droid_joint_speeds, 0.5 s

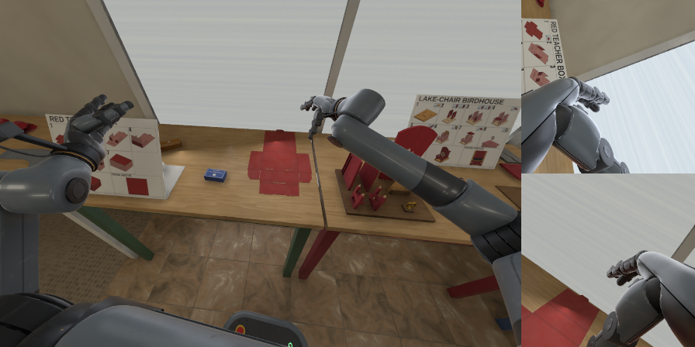R joints 59 48 -50 100 37 -48 55, 712 -38 253, 34 31 -89, 87 25 43, 96, tips 17 -13 122, 29 106 123, 6 107 125, -18 107 121. L joints -23 28 51 142 -138 41 -64, 447 421 388, 92 -31 25, -36 -91 19, 96, tips 17 13 122, 29 -106 123, 6 -107 125, -18 -107 121. Torso joints 608. Base. Head 11 46. Camera 129 16 564, 68 14 -72, 20 -98 0

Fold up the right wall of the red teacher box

[0.00, 0.00, 0.00, 0.00, 0.00, 0.00, 0.00, 0.00, 0.000, 0.000, 0.000, 0.000, 0.000, 0.000, 0.000, 0.000, 0.000, 0.000, 0.000, 0.000, 0.28, 0.27, -0.52, -0.13, 0.88, -0.33, 0.40, 0.00, 0.000, 0.000, 0.000, 0.000, 0.000, 0.000, 0.000, 0.000, 0.000, 0.000, 0.000, 0.000, 0.002, 0.000, 0.000, 0.000, 0.00, 0.00]
